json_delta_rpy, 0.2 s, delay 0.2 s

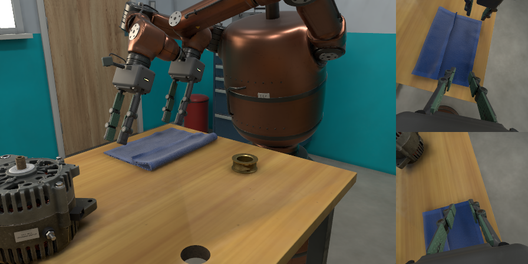R 838 -30 815, 48 5 -88, 2 -100 -4, 40. L 624 -34 814, 47 5 -88, 2 -100 -4, 40. Camera 1341 660 1103, -73 -61 -32, -64 77 0

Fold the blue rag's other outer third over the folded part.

{"right": {"position": {"x": -0.2, "y": -1.8, "z": -4.7}}, "left": {"position": {"x": -0.3, "y": -1.5, "z": -5.2}, "rotation": {"roll": 0.2, "pitch": -0.2, "yaw": 0.1}}}
